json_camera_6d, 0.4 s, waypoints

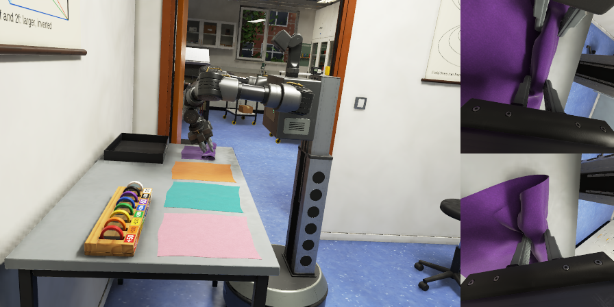R -112 -37 1884, 39 92 3, 92 -39 -5, 26. L -106 -12 1788, 37 81 46, 92 -39 -5, 25. Base. Camera 464, 9 -97 -25
{"right": {"position": [-0.112, -0.037, 1.884], "rotation": [0.032, -0.044, 0.999, 0.919, -0.391, -0.046], "gripper": 0.026}, "left": {"position": [-0.106, -0.012, 1.788], "rotation": [-0.142, -0.442, 0.886, 0.920, -0.390, -0.047], "gripper": 0.025}, "base": [0.000, 0.000, 0.000]}

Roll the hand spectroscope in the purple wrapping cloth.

{"right": {"position": [-0.109, -0.034, 1.886], "rotation": [0.000, -0.028, 1.000, 0.967, -0.253, -0.007], "gripper": 0.021}, "left": {"position": [-0.104, -0.009, 1.788], "rotation": [-0.110, -0.454, 0.884, 0.968, -0.250, -0.009], "gripper": 0.021}, "base": [0.000, 0.000, 0.000]}
